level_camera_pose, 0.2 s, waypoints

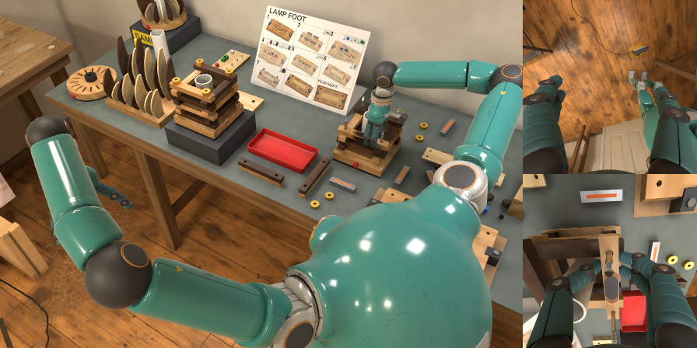R 296 981 1057, 1 100 -1, -56 0 -83, 20, tips 0 -18 145, 12 19 146, -12 19 146. L -391 754 601, 0 100 1, 84 -1 54, 126, tips 0 75 145, 12 -74 147, -12 -74 147. Base. Camera 1112, -4 73 69, 100 5 0
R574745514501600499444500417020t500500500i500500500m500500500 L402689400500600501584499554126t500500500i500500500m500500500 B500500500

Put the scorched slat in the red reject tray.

R574742514500600500444500417004t500518492i500486495m500486495 L402689400500600500584500554126
